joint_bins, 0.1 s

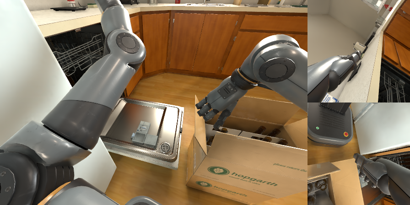R joints 68 54 -41 120 97 -93 -60, 498 -59 684, 49 -11 -86, -58 70 -42, 0, tips 67 95 79, 27 81 105, 6 85 111, -16 79 105. L joints 104 18 71 61 -68 -60 -32, 618 616 969, 26 53 -81, -76 -41 -51, 25, tips 62 -99 77, 32 -136 104, 6 -146 108, -21 -136 105. Torso joints 233. Base. Head 24 42. Camera 127 34 995, 68 30 -67, 41 -91 0

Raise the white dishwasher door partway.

128 128 128 128 128 128 128 0 128 128 128 128 128 128 128 128 128 128 128 128 128 128 128 128 128 128 128 0 120 140 129 126 149 128 128 154 112 131 159 115 128 128 128 128 128 128
